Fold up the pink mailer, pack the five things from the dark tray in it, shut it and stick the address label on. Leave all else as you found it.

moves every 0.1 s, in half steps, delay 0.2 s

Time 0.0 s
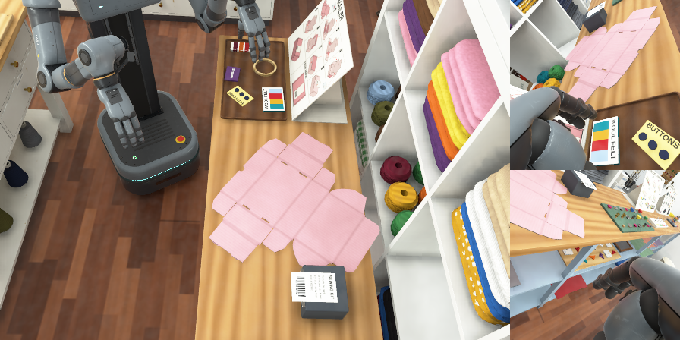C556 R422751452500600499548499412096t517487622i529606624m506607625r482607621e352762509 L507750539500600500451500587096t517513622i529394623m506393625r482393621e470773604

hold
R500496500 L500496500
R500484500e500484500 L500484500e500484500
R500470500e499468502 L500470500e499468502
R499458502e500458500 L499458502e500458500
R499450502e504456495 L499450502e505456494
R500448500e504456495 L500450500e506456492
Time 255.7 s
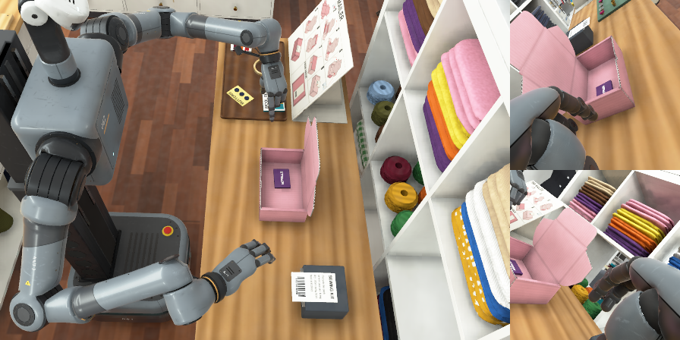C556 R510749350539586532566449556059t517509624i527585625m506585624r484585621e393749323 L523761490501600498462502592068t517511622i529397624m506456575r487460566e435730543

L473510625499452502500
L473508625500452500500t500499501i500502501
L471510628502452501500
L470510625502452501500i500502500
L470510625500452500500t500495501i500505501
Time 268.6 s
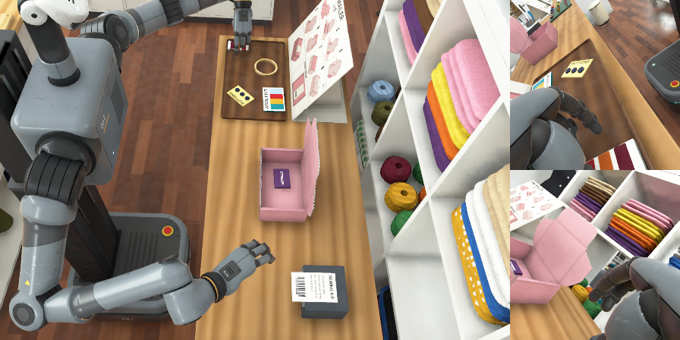C556 R510749350539586532566449556059t517509624i527585625m506585624r484585621e393749323 L498786581499600498489502599035t517489624i527419625m506456575r487460567e442721544

L500502500
L500504497
L500504490
L501504483
L501504480
L500502482498500499500
L500498490t501498500
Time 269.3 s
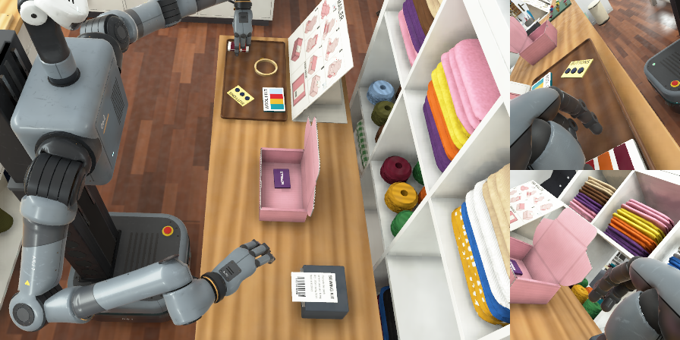C556 R510749350539586532566449556059t517509624i527585625m506585624r484585621e393749323 L498786579499600498489501599036t517489624i527419625m506456575r487460567e439722545

L500494500
L500494516t501498500
L501496524t500499500
L500496516t500501500
hold
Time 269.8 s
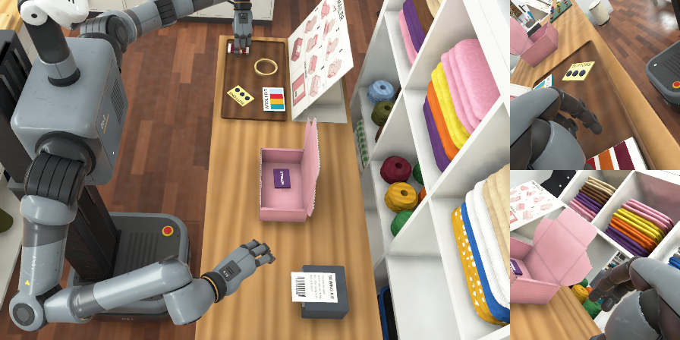C556 R510749350539586532566449556059t517509624i527585625m506585624r484585621e393749323 L498785579500600498489502599034t517488624i527419625m506456575r487460567e438723545

hold
L500500500
hold
hold
hold
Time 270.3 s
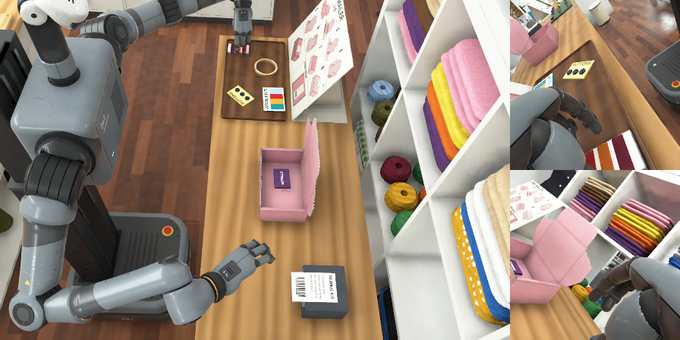C556 R510749350539586532566449556059t517509624i527585625m506585624r484585621e393749323 L498785581500600498489502599035t517489623i527419625m506456575r487460567e441721545

hold
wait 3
L500506500
L499514502
L500518503
L502516501
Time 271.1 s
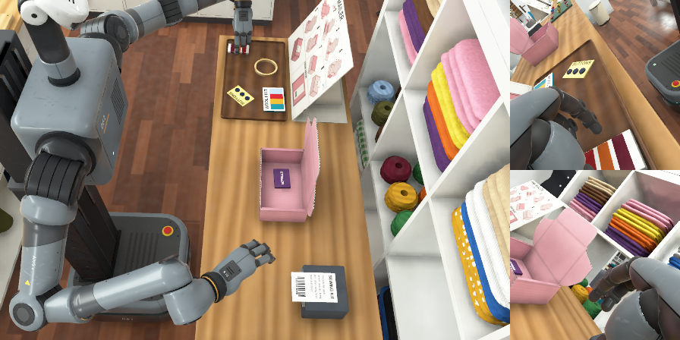C556 R510749350539586532566449556059t517509624i527585625m506585624r484585621e393749323 L498785581500600498489502599035t517489623i527419625m506456575r487460567e441721544

L500510500
hold
Lt499495500i499505500
L499510502
hold
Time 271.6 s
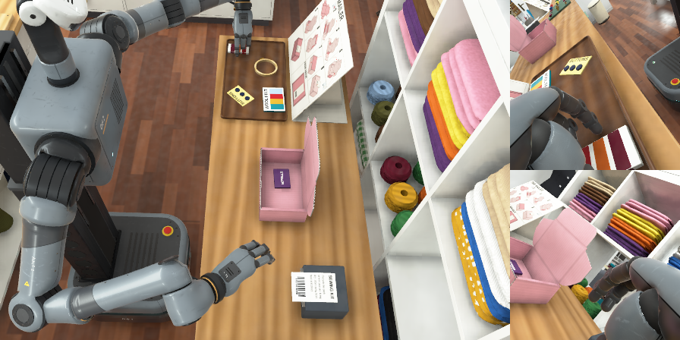C556 R509750350539586532565449556059t517509624i527585625m506585624r484585621e393749323 L499787581500600499489501599035t517489623i527419625m506456575r487460567e444721543

Lt500495500i500505500
Li500506500
hold
Li500506500
Li500507499
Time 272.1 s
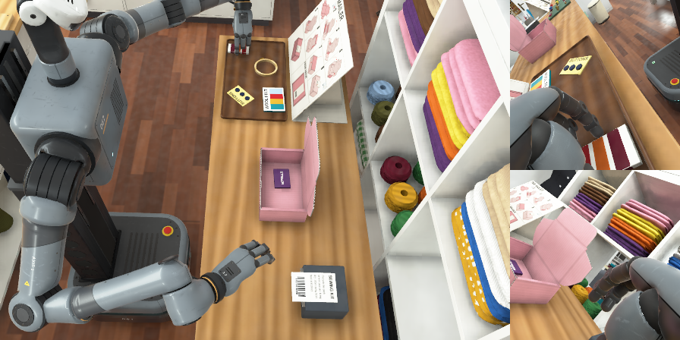C556 R509750350539586532565449556059t517509624i527585625m506585624r484585621e393749323 L498787581500600499489501599030t517487623i526424625m506456575r487460567e444721543

Lt500495500
Lt500499500i500504500
Lt500493500i500506499m500500499r500500499
Lt500485498i499513497m500500497r500500497
Lt501479497i499518495
Lt501480497m500500497r500500497
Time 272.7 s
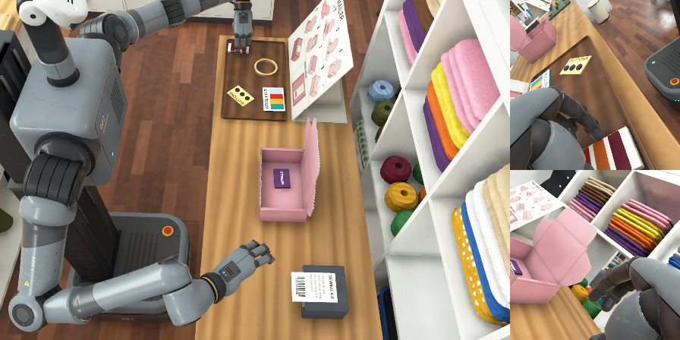C556 R509749350539586532565449556059t517509624i527585625m506585624r484585621e393749323 L499787581500600499489501599027t517486624i526429625m506456575r487460567e444721543

L500510497t501479497i498518495m500500497r500500497
Lm500500497r500500497
Lm500500497r500500497
hold
Lt502479497m500500497r500500497
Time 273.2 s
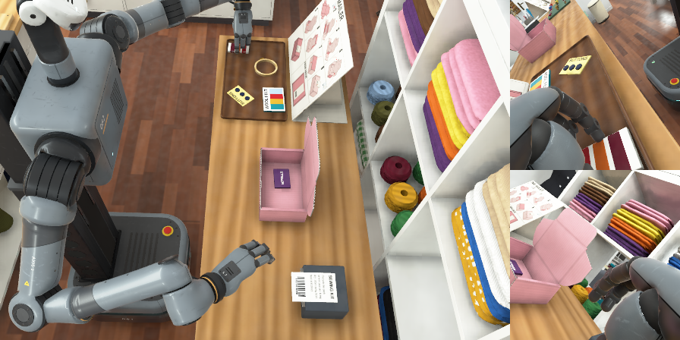C556 R509749350539586532565449556059t517509624i527585625m506585624r484585621e393749323 L498787581500600499489501599025t516485623i526431625m506456570r487460562e444721543

L500502497
L500488497m500500497r500499498
L500458500
L497424500t503480496i498519494m500499498r500499499
L509410486500498500500t503482496i499517495r500499499e463474524
